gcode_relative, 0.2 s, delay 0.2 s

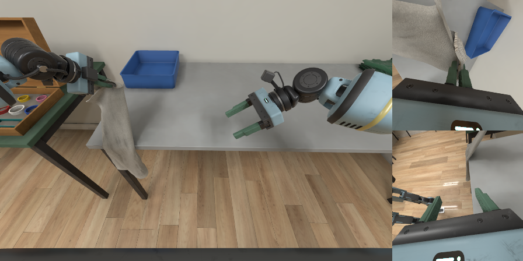R 511 -115 184, -10 82 -56, 99 12 1, 80. L 676 318 222, 67 -26 -69, 72 0 70, 6. Base. Head 0 49. Camera 189 0 517, 66 0 -75, 0 -100 0

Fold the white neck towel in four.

T2 G91 G1 X16.8 Y0.0 Z1.9 A0.0 B-0.7 C0.0 S7.1
